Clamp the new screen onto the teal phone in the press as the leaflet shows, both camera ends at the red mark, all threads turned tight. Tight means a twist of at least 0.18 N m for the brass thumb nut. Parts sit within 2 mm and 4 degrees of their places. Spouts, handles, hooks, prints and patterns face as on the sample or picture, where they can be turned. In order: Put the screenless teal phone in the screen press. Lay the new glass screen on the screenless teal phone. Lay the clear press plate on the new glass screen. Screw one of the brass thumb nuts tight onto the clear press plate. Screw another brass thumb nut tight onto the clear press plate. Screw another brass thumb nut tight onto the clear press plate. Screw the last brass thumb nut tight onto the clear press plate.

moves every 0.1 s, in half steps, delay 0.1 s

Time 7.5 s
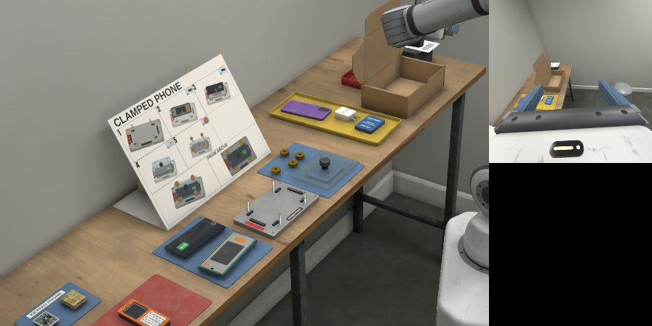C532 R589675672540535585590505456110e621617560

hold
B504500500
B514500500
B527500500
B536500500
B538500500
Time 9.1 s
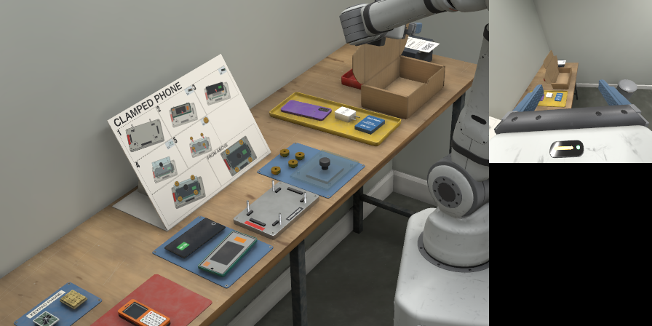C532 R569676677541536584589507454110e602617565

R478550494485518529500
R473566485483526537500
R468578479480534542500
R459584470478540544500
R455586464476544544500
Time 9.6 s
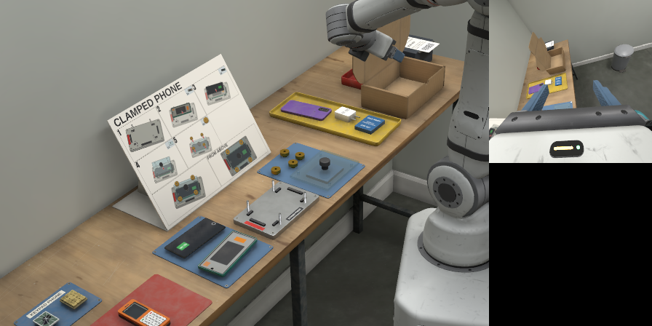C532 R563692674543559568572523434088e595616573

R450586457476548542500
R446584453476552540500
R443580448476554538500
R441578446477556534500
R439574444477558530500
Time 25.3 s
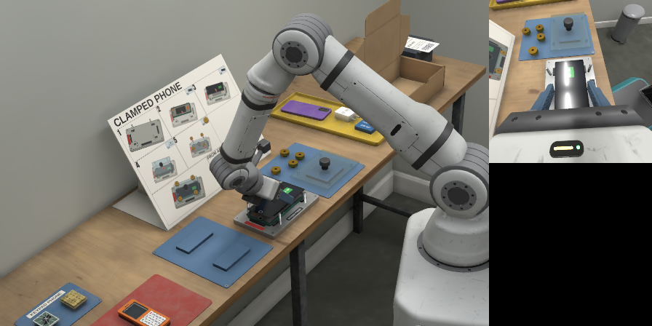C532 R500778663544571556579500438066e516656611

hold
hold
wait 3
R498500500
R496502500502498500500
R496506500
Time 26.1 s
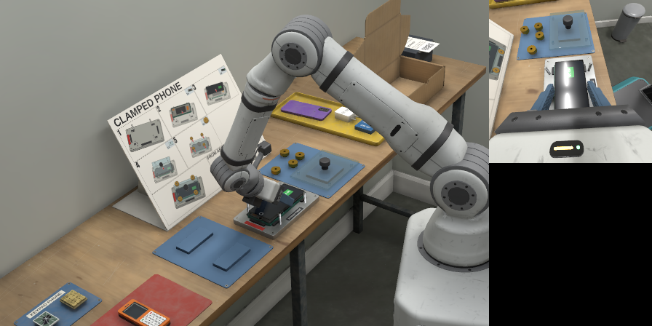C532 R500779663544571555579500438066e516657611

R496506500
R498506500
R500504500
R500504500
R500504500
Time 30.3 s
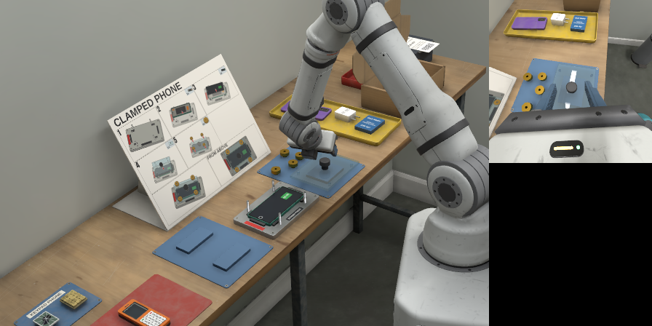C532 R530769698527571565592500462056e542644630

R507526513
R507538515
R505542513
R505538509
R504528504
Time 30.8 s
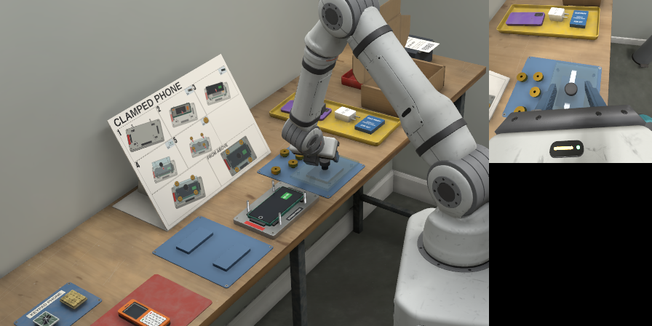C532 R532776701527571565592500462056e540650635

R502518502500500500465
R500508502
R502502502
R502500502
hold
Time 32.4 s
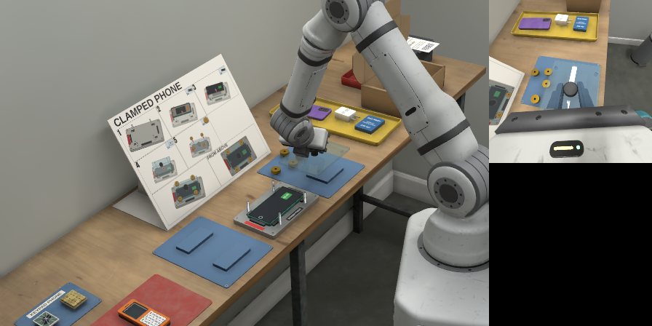C532 R525764694527571565592500462027e540641623

R432500415
R434502415
R435506420
R444516433
R457526448
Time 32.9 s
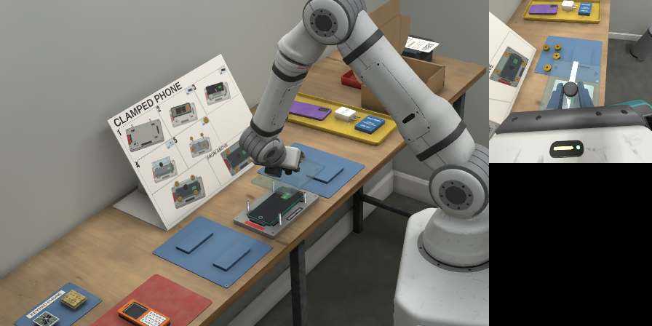C532 R508763673527571565592500462027e530642610

R475528470
R487524485
R497514494
hold
hold
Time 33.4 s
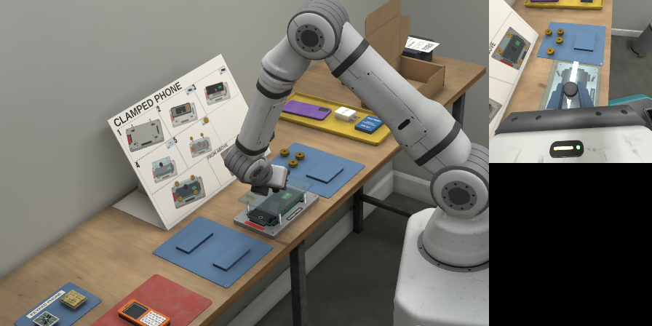C532 R500769663527571565592500462027e523646607

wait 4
R500500500
R500502500
R500504502
R500506502
R500506500
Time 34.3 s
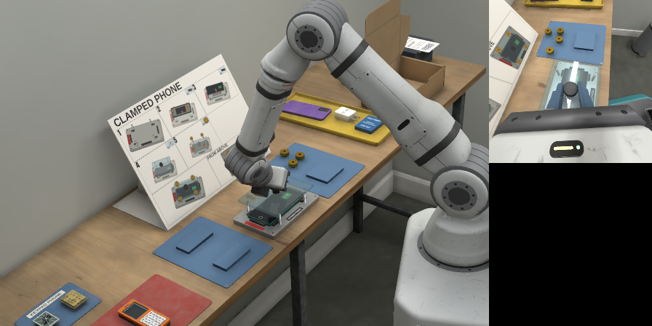C532 R500770663527571565592500462027e523647607

R500506498502500500500
R500506498
R500508500
R500510500
R500510500
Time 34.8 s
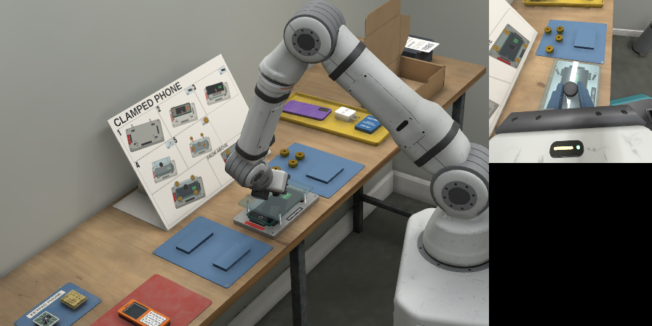C532 R500772663527570566592500462027e521648608

R500510500
R500508500
R502508500
R502510500
R500510500
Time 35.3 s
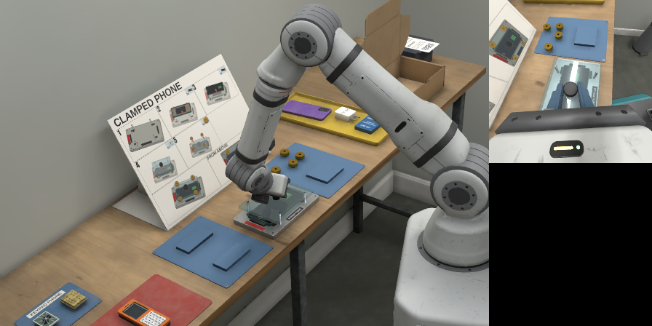C532 R500775663527570566592500462027e520650608

R500508500
R500504500
R500502500
R500502500
hold
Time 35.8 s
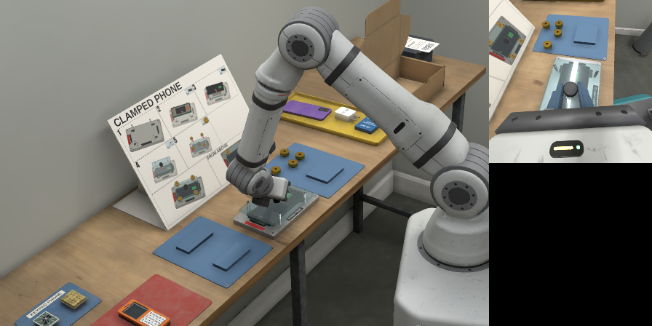C532 R500777663527570566592500462027e519652609

hold
R500500500
hold
hold
R500500500500500500518
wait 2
R500498500
R500488504
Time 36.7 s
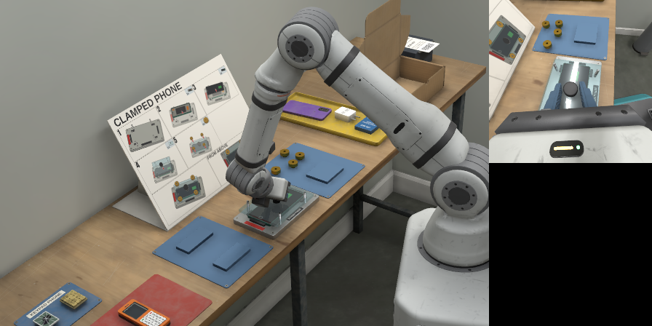C532 R500777663527570566592500462038e519652609

R501478510498500500500
R500466524492502495500
R500462542483506490493
R498470566465508485500
R500484584445508483500
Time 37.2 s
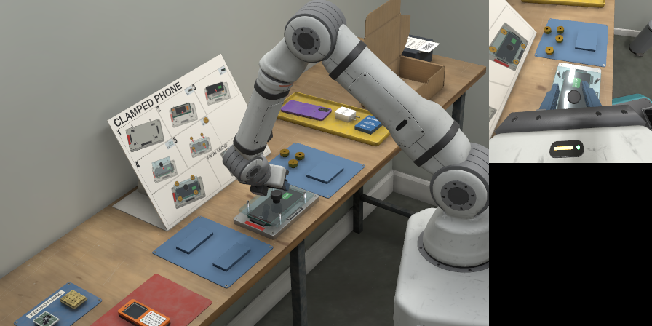C532 R500771668530573561592495460042e523649611

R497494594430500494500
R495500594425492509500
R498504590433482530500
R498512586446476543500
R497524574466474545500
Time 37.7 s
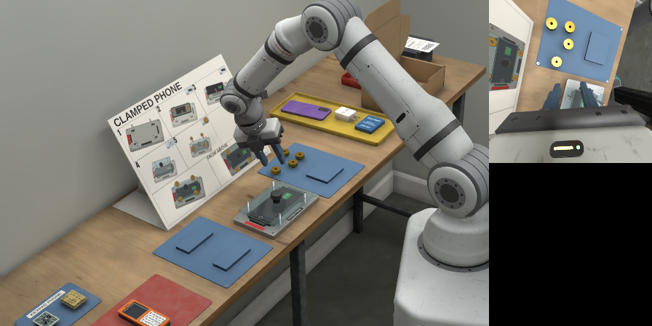C532 R500769691529595515593476472038e533654633

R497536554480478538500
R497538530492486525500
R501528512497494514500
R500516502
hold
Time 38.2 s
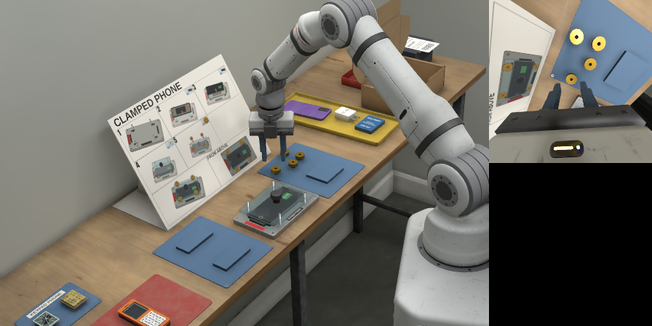C532 R500777703500600500599499489038e541660645

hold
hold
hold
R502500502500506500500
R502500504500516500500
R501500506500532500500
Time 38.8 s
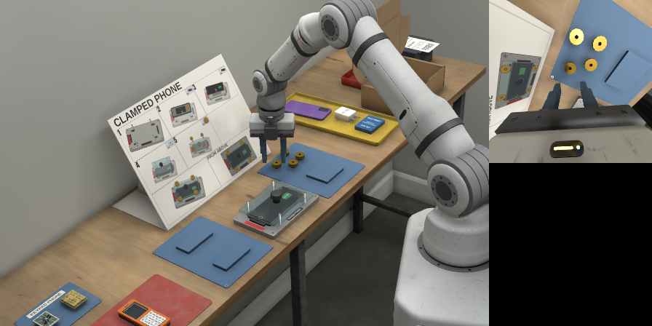C532 R500778704500600500599500486038e541660646

R501500508500546500500
R501500510500560500500
R503500510500570498500
R501500510500576498500
R501500510500580500500
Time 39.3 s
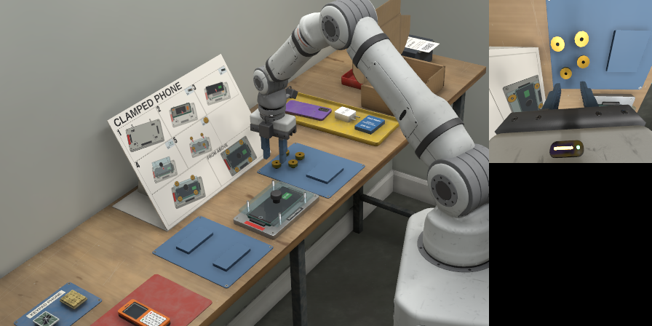C532 R500778706500600500585500447038e541661647

R501500510500580500500
R503500510500580500500
R501500510500578498500
R501498512500576498500
R501498510500566500500
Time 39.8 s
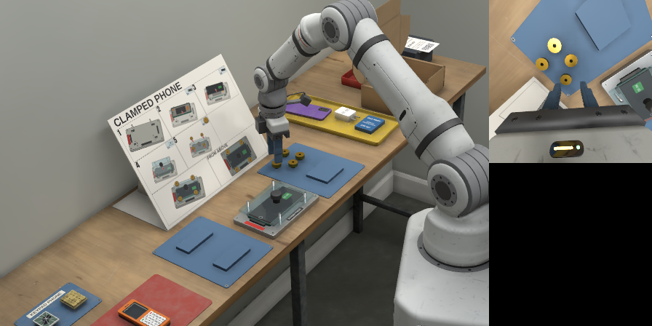C532 R500778709500600500524500403038e541662648

R503500508500556500500
R503500508500540500500
R501500506500526500500
R500500504500512500500
hold
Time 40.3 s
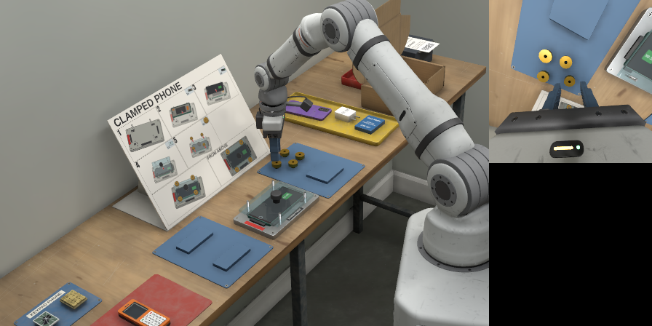C532 R501778711500600500486500401038e541664649

hold
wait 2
R502508500500498500500
R502518502500494500500
R502532502500492500500
R502536502500492500500
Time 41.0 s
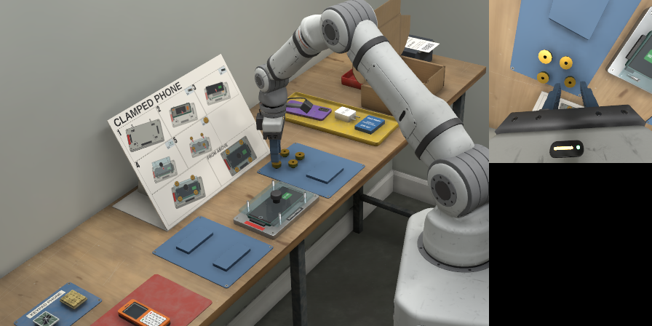C532 R501779711500600500487500401038e541665650

R502532500
R500522500500500500479
R500510500500506500500
R500504500500510500500
R500500500500508500500
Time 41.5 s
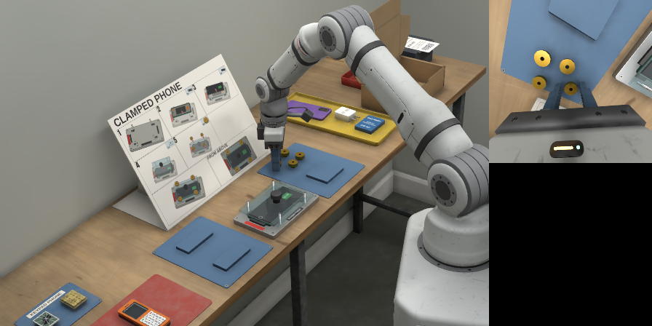C532 R501786711500600500489500401031e540669652

hold
hold
R500488498
R503472494500494500490
R503448490500474500500
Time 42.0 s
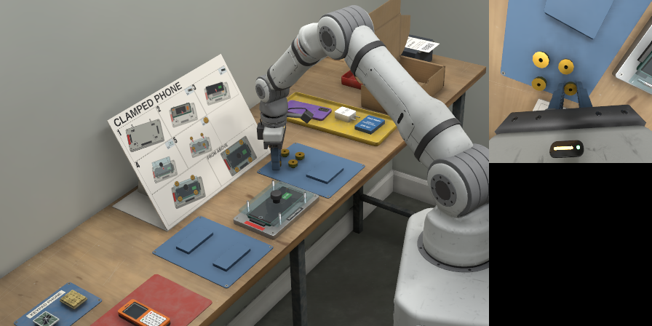C532 R501786711500600500486500401024e540669652

R505432484500450500500
R511428469500428502500
R519438452500414502500
R522458440500406500500
R522478434500404500500
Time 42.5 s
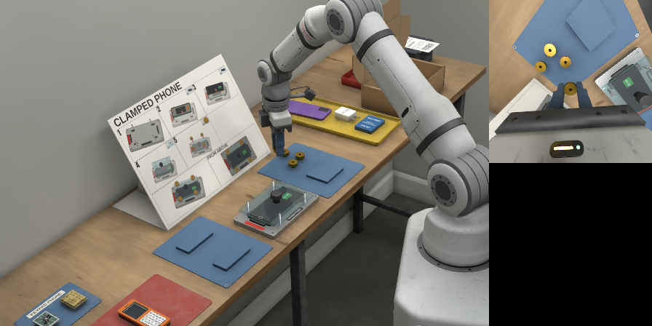C532 R503771705499600500533500405023e544656644

R522494432500402500500
R524498432500402500500
R527498430500404500500
R527498428500404500500
R527498424500404500500
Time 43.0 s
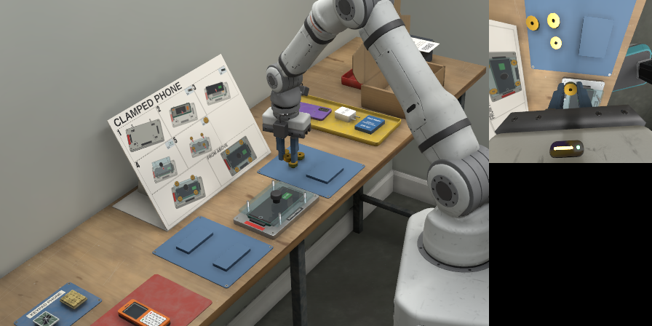C532 R509768687500600500593500463023e547644635

R527502422498406500500
R527512424498418500500
R524520432498436500500
R516524453500462500500
R508524475500484500500
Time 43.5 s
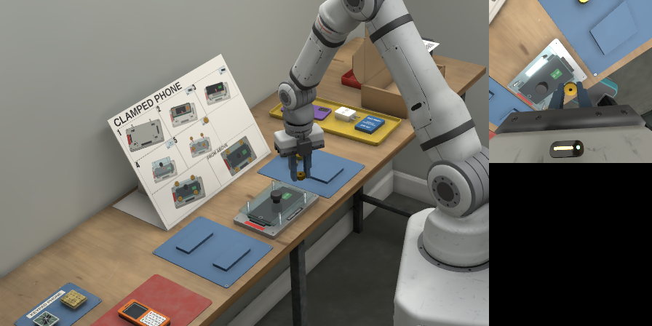C532 R515770670500600500595500531023e550637626

R503516490
hold
hold
hold
hold
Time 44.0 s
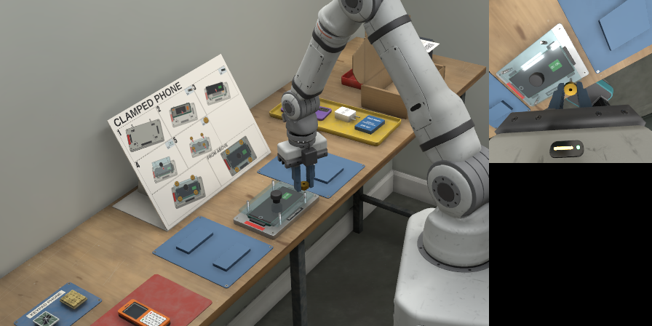C532 R517774665500600500591500542023e549638626

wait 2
R502502500
R502506500502500500500
R502510498
R500508498
R500508500
R500508500
